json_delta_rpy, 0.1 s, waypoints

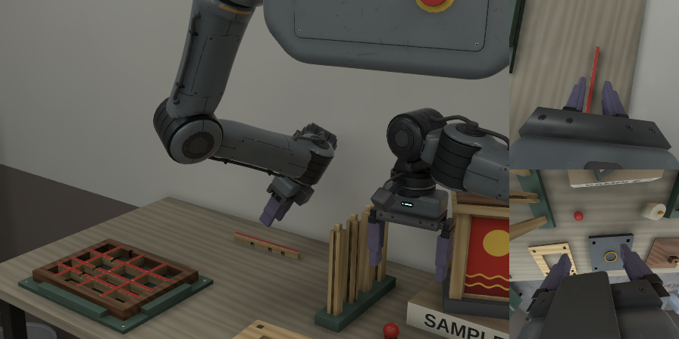R 122 16 178, 0 0 -100, 0 -100 0, 94. L 396 407 83, 5 50 -86, 99 -11 0, 32. Base. Camera -860 -285 660, 82 48 -31, 51 -86 0

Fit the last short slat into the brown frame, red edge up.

{"right": {"position": {"x": -0.6, "y": -0.5, "z": 0.4}}, "left": {"position": {"x": -1.3, "y": 0.4, "z": 0.2}, "rotation": {"roll": 0.0, "pitch": 0.1, "yaw": -0.2}}, "base": {"forward": 0.5, "left": 0.0, "turn_left": 0.0}}
